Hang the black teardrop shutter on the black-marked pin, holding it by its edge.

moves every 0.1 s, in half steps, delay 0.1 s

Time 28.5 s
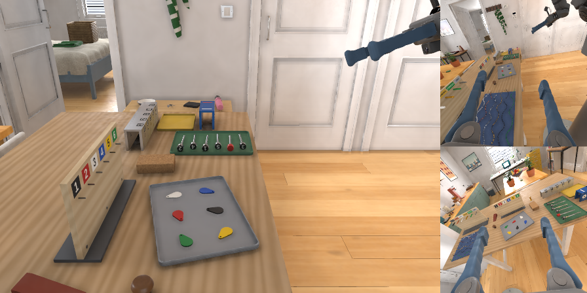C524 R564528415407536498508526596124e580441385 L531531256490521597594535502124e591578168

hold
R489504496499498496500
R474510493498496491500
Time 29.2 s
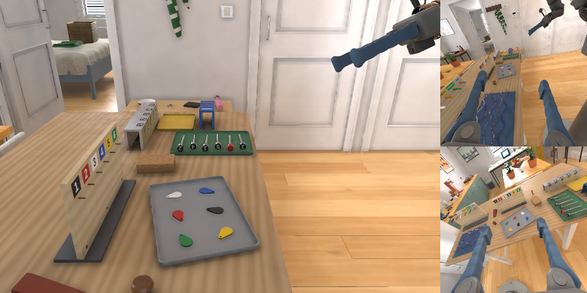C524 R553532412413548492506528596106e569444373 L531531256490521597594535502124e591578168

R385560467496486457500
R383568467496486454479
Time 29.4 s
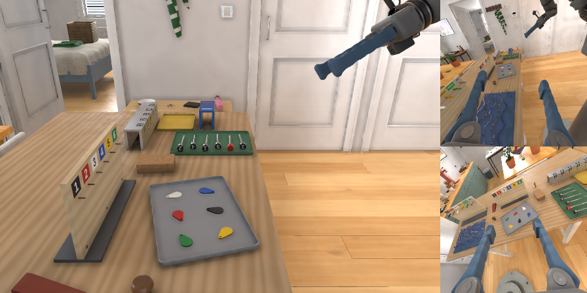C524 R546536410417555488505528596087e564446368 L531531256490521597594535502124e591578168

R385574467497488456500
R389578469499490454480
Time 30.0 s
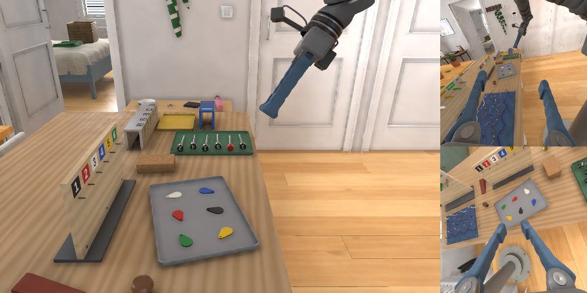C524 R516557402451585479508528596034e544469339 L531531256490521597594535502124e591578168

R414604477510498456500
R421610479514500457500
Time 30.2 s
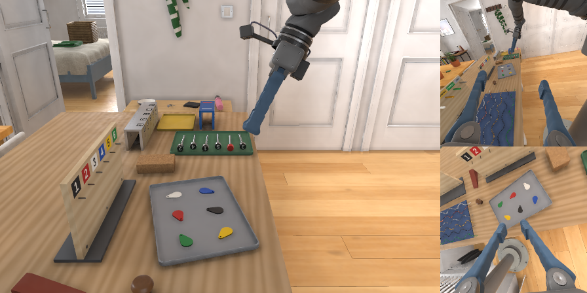C524 R508566401464591481510525596034e540478335 L531531256490521597594535502124e591578168

R429616483519500456500
R440622487523502458500
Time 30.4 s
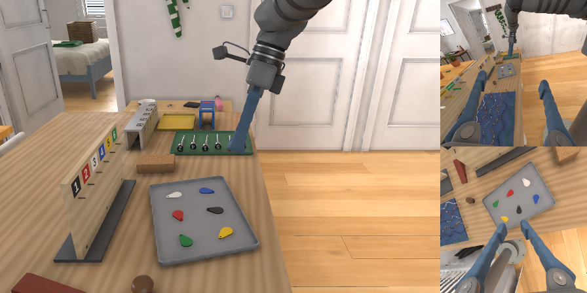C524 R502576399476596484513519597034e538487332 L531531256490521597594535502124e591578168

R457616491524502463500
R473604496522504469500
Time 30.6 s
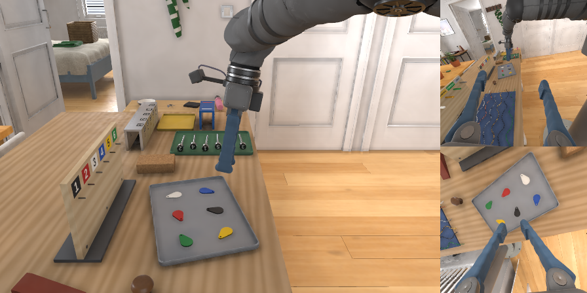C524 R498586398488599491515511598034e537496331 L531531256490521597594535502124e591578168

R486578499518504478500
R493554501514504486500
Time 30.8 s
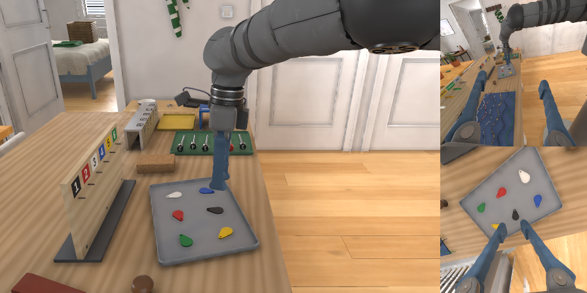C524 R496592398494600495516506598034e537500330 L531531256490521597594535502124e591578168

R497532503509502492500
R500516503505500496500
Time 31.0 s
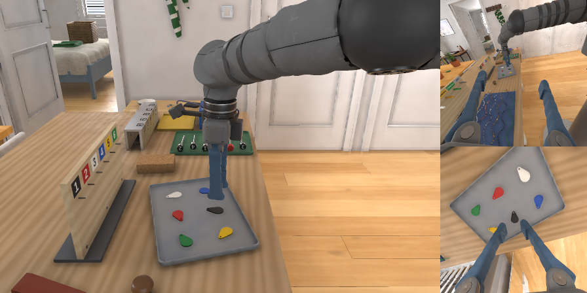C524 R496597398499600499518501598034e537506329 L531531256490521597594535502124e591578168

hold
hold
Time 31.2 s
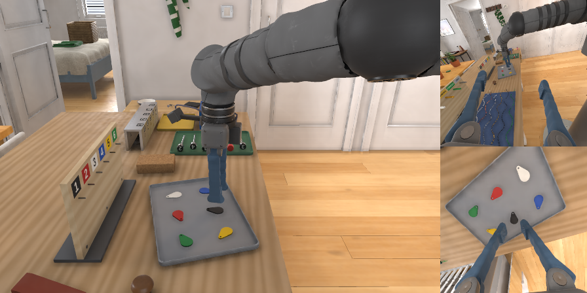C524 R496598398500600500518500598034e537507329 L531531256490521597594535502124e591578168

R500502500
hold
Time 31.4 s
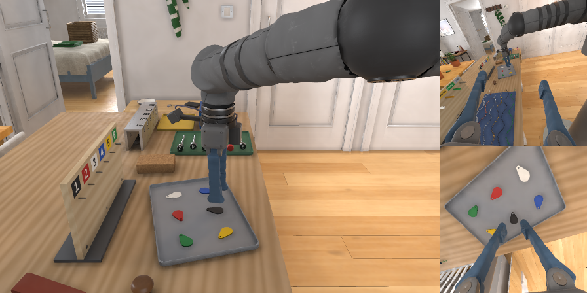C524 R496598398500600500518500598034e537507329 L531531256490521597594535502124e591578168

hold
R500500500
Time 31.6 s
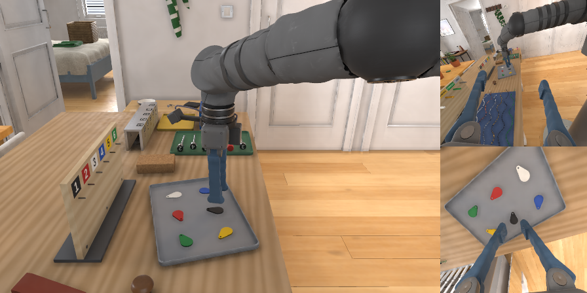C524 R496598398500600500517500598034e537507329 L531531256490521597594535502124e591578168

R500504500
R500516500
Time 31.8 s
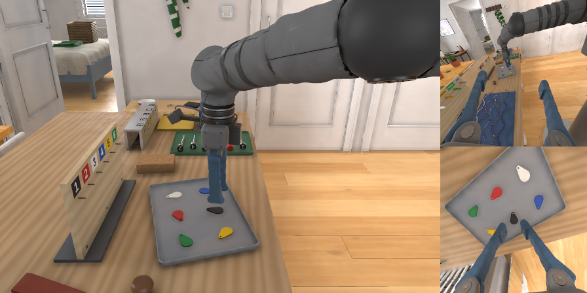C524 R496598398500600500517500598034e537507329 L531531256490521597594535502124e591578168

R501532502
R501544502
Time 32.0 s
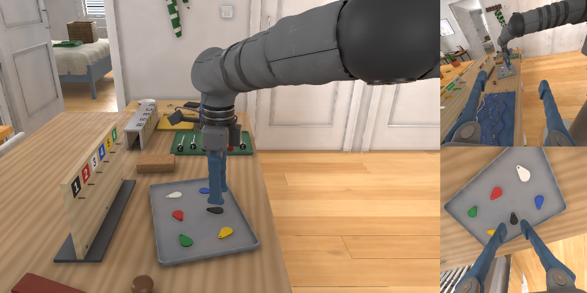C524 R496600398500600500517500598034e537509330 L531531256490521597594535502124e591578168

R501548502
R500540500
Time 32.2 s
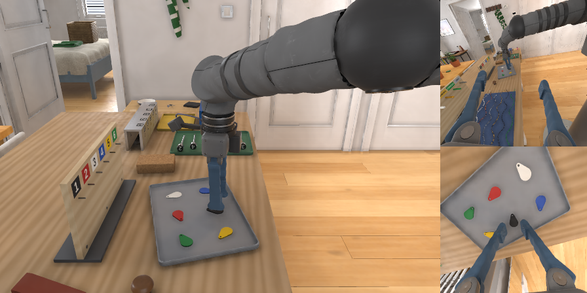C524 R496603398500600500518500598034e537510330 L531531256490521597594535502124e591578168

R500532500
R500522500
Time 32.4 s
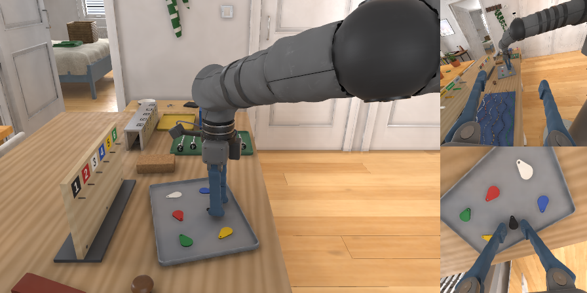C524 R496607398500600500517500598034e537513331 L531531256490521597594535502124e591578168

R500516500
hold
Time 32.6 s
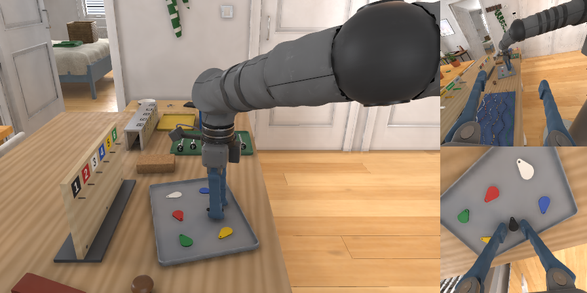C524 R496608398500600500517500598033e537514331 L531531256490521597594535502124e591578168

R500512500500500500482
hold
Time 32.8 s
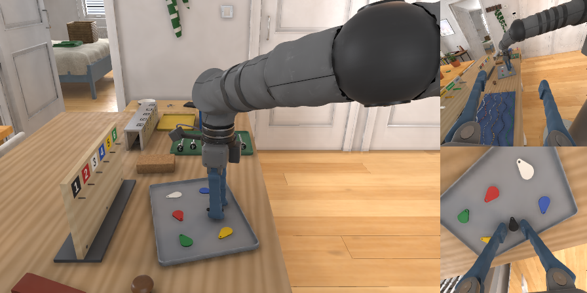C524 R496608398500600500517500598033e537514331 L531531256490521597594535502124e591578168

hold
hold
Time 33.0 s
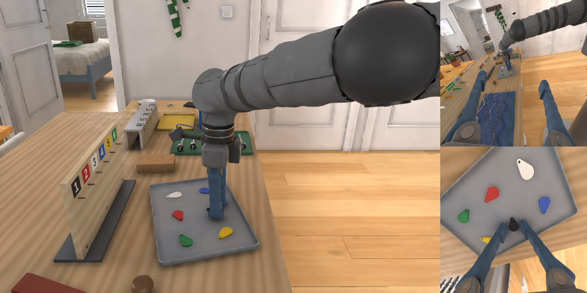C524 R496608398500600500517500598020e537514331 L531531256490521597594535502124e591578168

hold
hold
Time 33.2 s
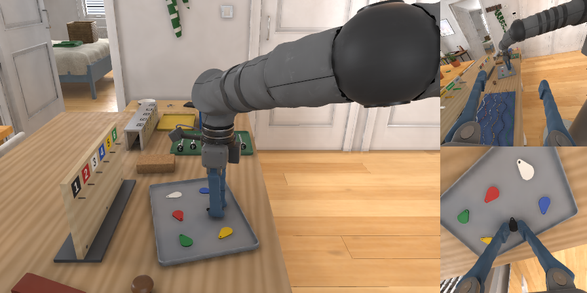C524 R496608398500600500517500598020e537514331 L531531256490521597594535502124e591578168

R503500500500500500494
R503488500
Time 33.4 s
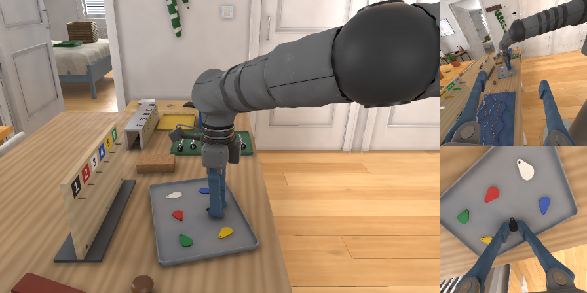C524 R496608398500600500517500598019e537514331 L531531256490521597594535502124e591578168

R503476500
R499466498
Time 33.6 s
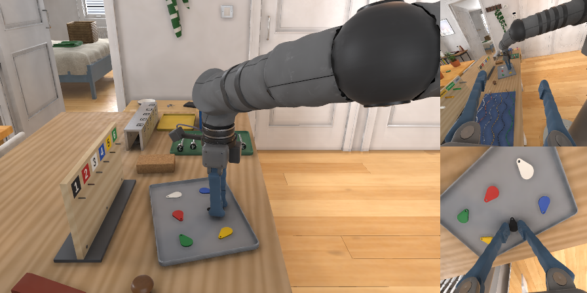C524 R496607398499600500517500598019e537513331 L531531256490521597594535502124e591578168

R493468495496500508500
R489476493494498518500
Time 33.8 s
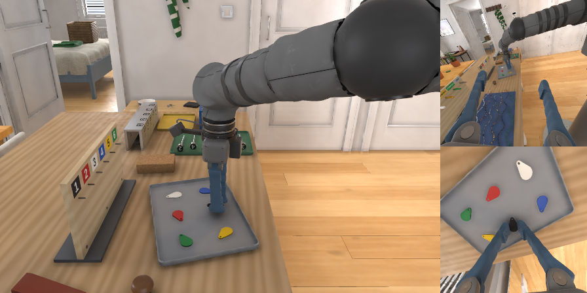C524 R496604398498600500517501598019e537511330 L531531256490521597594535502124e591578168

R483480488491496530500
R477480485488496539500
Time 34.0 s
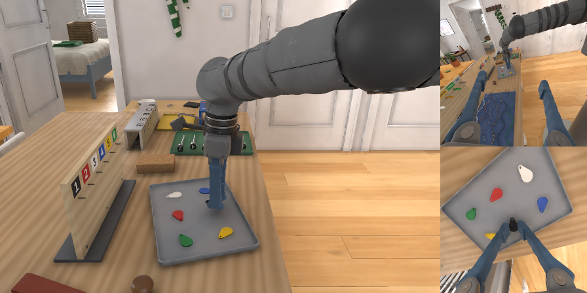C524 R495602397491600497516504599019e537509329 L531531256490521597594535502124e591578168

R471476480487496544500
R468476480487496547500
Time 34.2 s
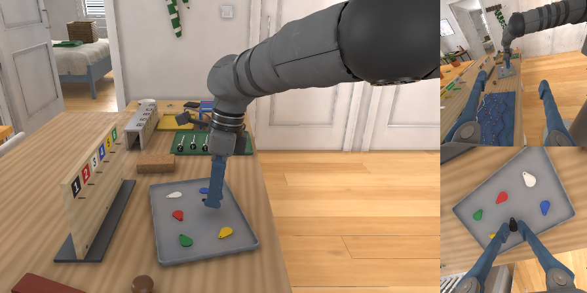C524 R492600395479597494514510599019e537506328 L531531256490521597594535502124e591578168

R465476477487496547500
R466478474488496549500
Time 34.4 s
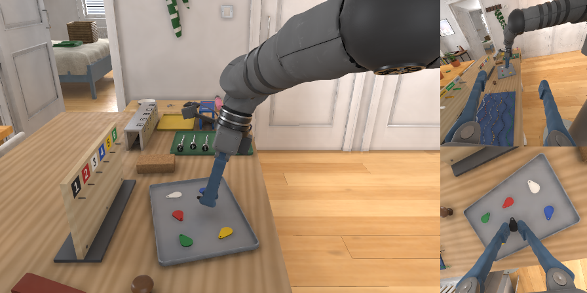C524 R489598393466593490511515598019e537503328 L531531256490521597594535502124e591578168

R463478474488496549500
R460478470491496549500
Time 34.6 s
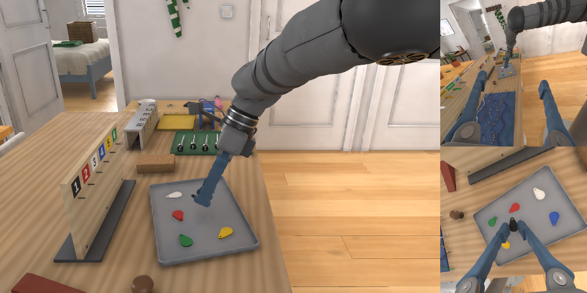C524 R486597391453587486508519598019e537501328 L531531256490521597594535502124e591578168

R459478469492498550500
R457478466494498549500
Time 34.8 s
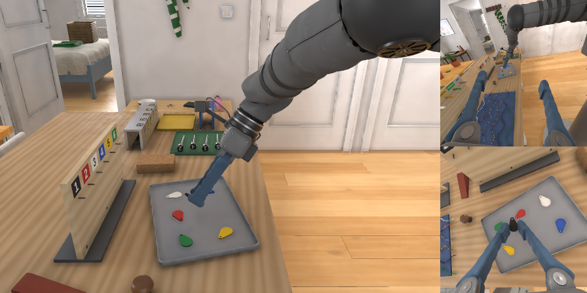C524 R483595389441579484504522597019e537500329 L531531256490521597594535502124e591578168

R454478465496498549500
R451478462496500549500
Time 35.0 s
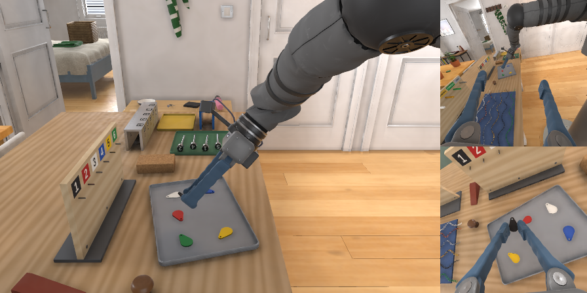C524 R479593386431570483500524597019e537500329 L531531256490521597594535502124e591578168

R449480459499500550500
R446480459502502550500
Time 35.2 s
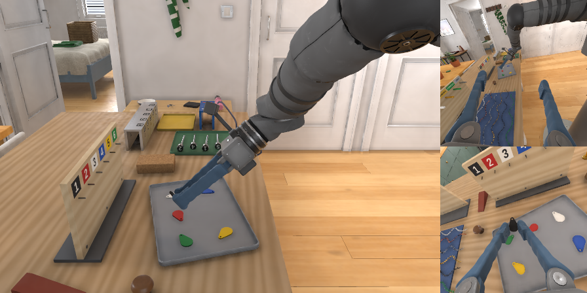C524 R475591382421559483497524597019e537500330 L531531256490521597594535502124e591578168

R442480457505502550500
R438480455508504551500
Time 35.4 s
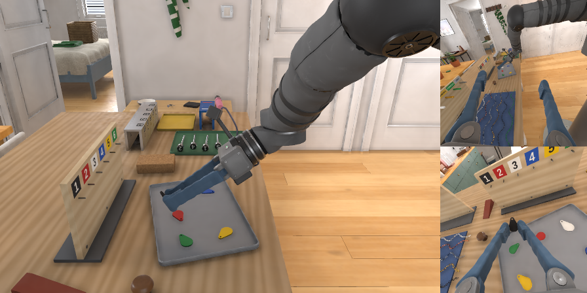C524 R470589379414548484494522597019e537502329 L531531256490521597594535502124e591578168

R435482455511506548500
R432484455514508548500
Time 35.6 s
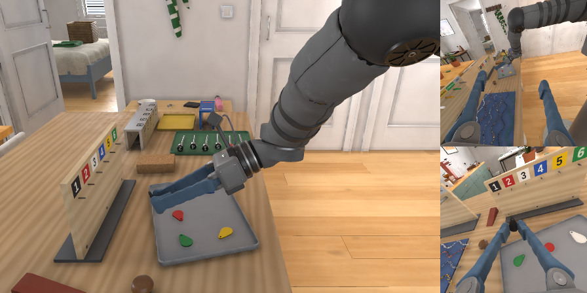C524 R466588376409538485492519598019e537503329 L531531256490521597594535502124e591578168

R428486456515510547500
R429488460515512544500
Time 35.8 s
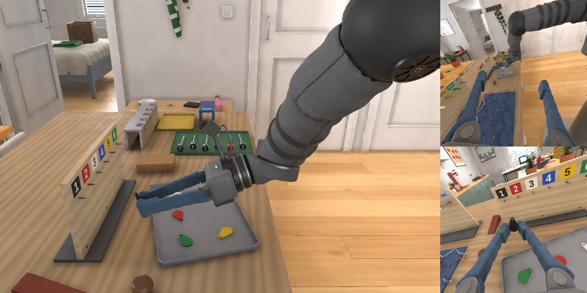C524 R458587371403523490492513599019e537508326 L531531256490521597594535502124e591578168

R436490469516512539500
R447492479515512531500
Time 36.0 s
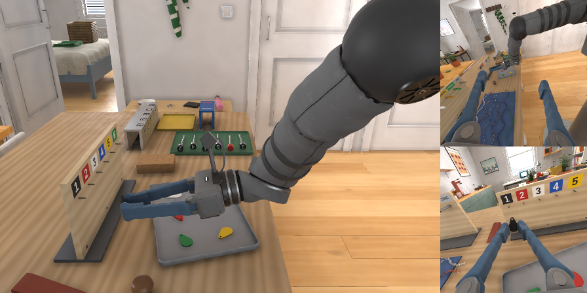C524 R452586368401512494494507600019e538513324 L531531256490521597594535502124e591578168

R463496489511510522500
R473498496507508515500
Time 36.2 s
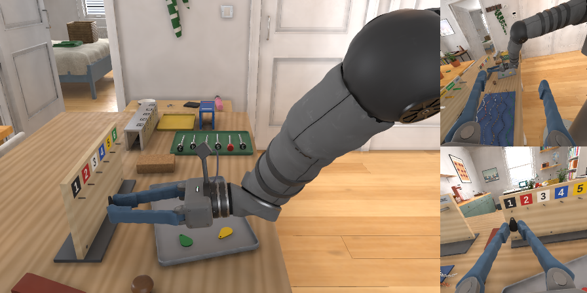C524 R448585367400504497497503600019e538517324 L531531256490521597594535502124e591578168

R483498498505506509500
hold
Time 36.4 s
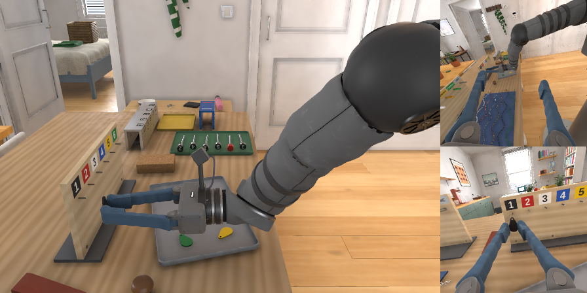C524 R447585367400501499499501600019e538518324 L531531256490521597594535502124e591578168

hold
R497498500501500502500
